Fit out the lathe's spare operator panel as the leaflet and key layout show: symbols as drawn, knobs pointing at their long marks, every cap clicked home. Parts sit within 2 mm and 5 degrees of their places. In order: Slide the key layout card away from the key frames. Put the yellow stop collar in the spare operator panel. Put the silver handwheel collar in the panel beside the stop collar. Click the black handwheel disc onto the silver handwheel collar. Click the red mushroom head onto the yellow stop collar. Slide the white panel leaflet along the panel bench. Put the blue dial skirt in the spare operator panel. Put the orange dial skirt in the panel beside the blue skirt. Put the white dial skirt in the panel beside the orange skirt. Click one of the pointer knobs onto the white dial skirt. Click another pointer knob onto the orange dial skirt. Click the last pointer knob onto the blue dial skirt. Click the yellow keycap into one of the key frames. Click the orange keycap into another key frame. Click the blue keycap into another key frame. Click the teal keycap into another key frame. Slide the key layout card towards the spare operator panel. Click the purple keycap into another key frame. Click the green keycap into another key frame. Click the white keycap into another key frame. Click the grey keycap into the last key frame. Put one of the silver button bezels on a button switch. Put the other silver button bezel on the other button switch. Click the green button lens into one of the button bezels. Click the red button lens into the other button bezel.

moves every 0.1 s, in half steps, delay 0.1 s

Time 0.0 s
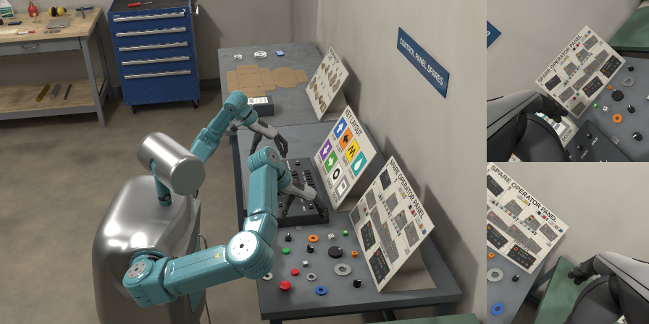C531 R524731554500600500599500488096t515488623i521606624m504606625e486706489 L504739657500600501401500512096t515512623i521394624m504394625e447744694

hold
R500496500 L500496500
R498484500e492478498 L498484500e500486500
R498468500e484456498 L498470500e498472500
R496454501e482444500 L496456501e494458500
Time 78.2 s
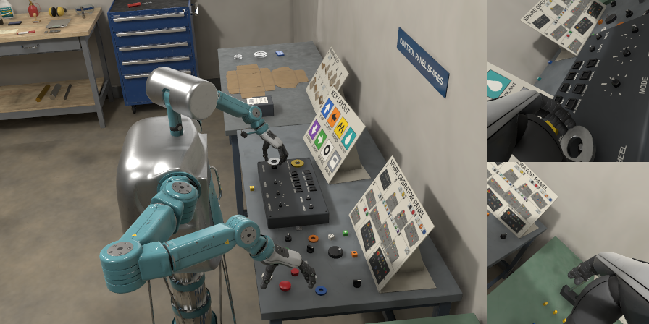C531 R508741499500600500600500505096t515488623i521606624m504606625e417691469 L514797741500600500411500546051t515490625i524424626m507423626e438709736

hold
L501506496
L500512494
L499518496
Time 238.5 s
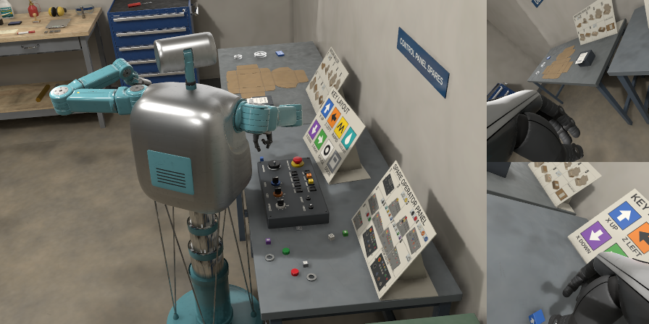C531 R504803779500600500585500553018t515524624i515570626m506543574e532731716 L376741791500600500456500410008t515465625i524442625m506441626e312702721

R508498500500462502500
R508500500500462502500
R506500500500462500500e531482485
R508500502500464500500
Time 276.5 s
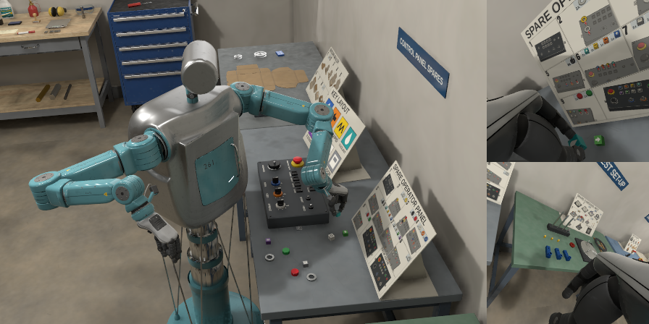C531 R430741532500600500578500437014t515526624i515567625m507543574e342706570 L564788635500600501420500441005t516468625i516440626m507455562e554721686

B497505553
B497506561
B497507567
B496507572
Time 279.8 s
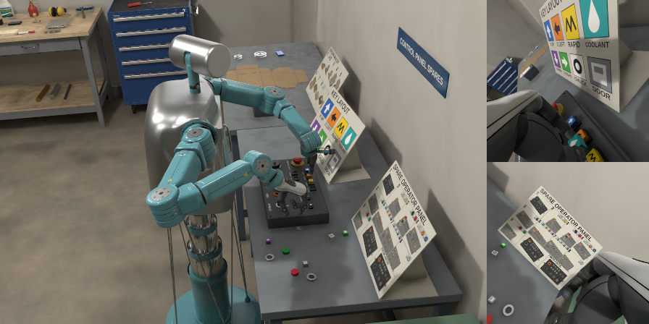C531 R520741574500600500600500506014t515526624i515567625m507543574e430706542 L549792706499600501499501400005t516468625i516440626m507455562e513726742

L501534447500492498500
L501530461500492498500
L501518480
hold
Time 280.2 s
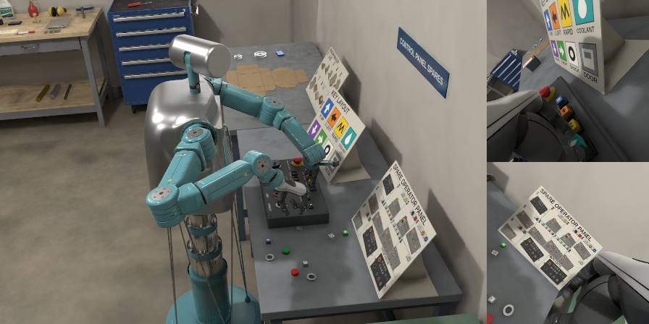C531 R520741574500600500600500506014t515526624i515567625m507543574e430706542 L549798696500600501506501400005t516468625i516440626m507455562e511731727

hold
hold
hold
L500502500500502500500
L501506502500504500500
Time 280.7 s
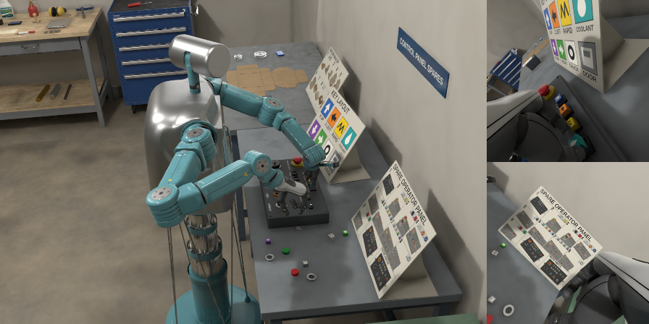C531 R520741574500600500600500506014t515526624i515567625m507543574e430706542 L550799696500600500506500400005t516468625i516440626m507455562e511731726

L501510502
L502512500
L500512500
L500512500
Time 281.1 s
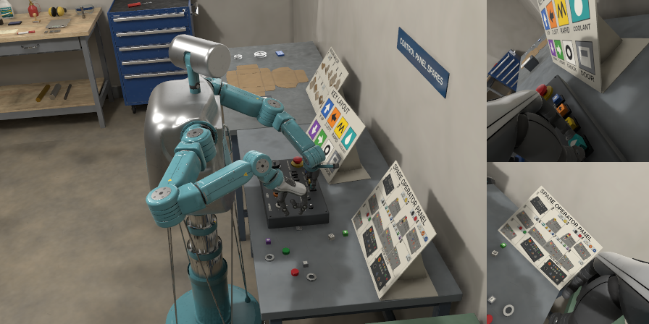C531 R520741574500600500600500506014t515526624i515567625m507543574e430706542 L550800696500600500504500400005t516468625i516440626m507455562e511732726

L500510500
L500510500
hold
hold
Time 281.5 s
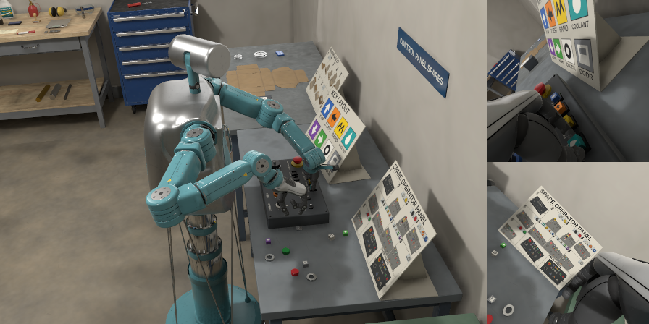C531 R519741574500600500600500506014t515526624i515567625m507543574e430706542 L550802696500600500504500400005t516468625i516440626m507455562e510732725

L500504502t501493499i501507498
L500500502t500498499i500502499
Lt500501500i500499500
L500500500
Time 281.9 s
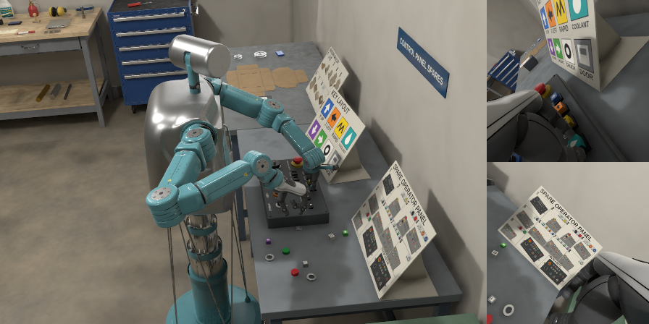C531 R520741574500600500600500506014t515526624i515567625m507543574e430706542 L550802696500600500504500400007t516470625i516440626m507455562e510732725

L500494500t500501500i500498500
L500486500t500502500i500497500
L500480500t500505500i500493500m500500502
L500478500i499494500
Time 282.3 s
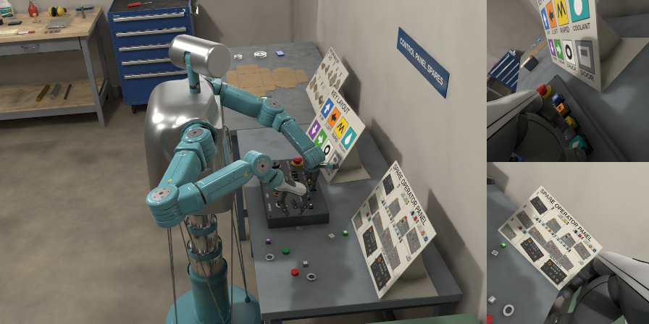C531 R520741574500600500600500506014t515526624i515567625m507543574e430706542 L550800696500600500504500400010t516472625i516437626m507455562e511732726

L500484500t500502500m500501507
Lm500500506
Lt500499499m500500503
Li500501499m500500502
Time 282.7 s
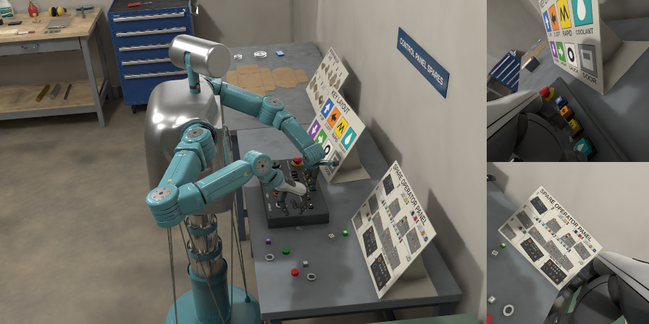C531 R520741574500600500600500506014t515526624i515567625m507543574e430706542 L550797696500600500504500400016t516475625i515432626m507456569e511731727

Lm500500502
Lt499501500i500499500m500500502
Lt499509502i500490502m499502511
Lt499522502i503477502m498491534
Lt500529500i507469500m497464550
Lt501529497i506476498m500444540
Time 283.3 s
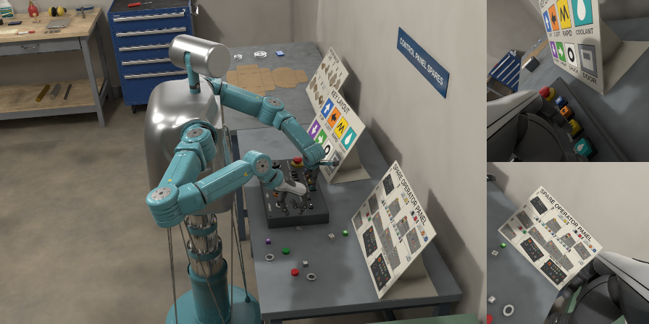C531 R520741574500600500600500506014t515526624i515567625m507543574e430706542 L550797696500600500504500400029t515483626i516421627m506457585e511731727

Li506485497m502449519
Lm502472503
Lt500503499m501487500
hold
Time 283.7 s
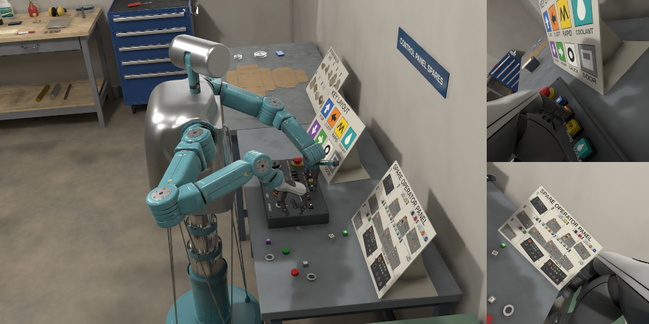C531 R520741574500600500600500506014t515526624i515567625m507543574e430706542 L550797696500600500504500400096t515511623i524396625m506399626e511731727

hold
L507480512500514500500t500492501i500504501m500504499e511480521
L517458525502528500500t500486501i500510501m500510499
L525442541504536501500t500485501i500512501m500511500
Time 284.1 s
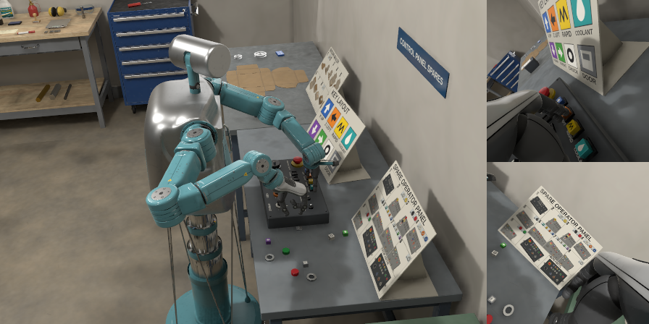C531 R520741574500600500600500506014t515526624i515567625m507543574e430706542 L550796697500600500501500400096t515510623i524396625m506395626e512729728

L532434555504536499500t500487500i500511500m500513500
L539428567502538499500t500487500i500510499m500513500
L544426573502538499500t500486500i500510500m500512500e506434582
L547426578504536499500t500486500i500511500m500512500e502420577
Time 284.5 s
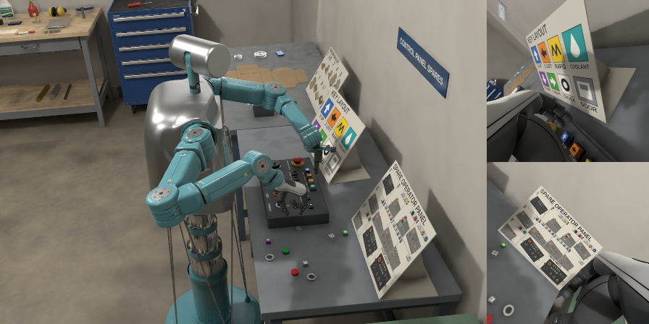C531 R520741574500600500600500506014t515526624i515567625m507543574e430706542 L557782708501600503475503403066t516492624i524411625m506411625e515720743

L547428578504534499500i500512500m500512500e491424576
L546430579502534499500t500498500i500511500m500510500e483438578
L548432582502534499500t500498500i500505500m500505500
L549436584502534499500t499500500i500501500m501500500
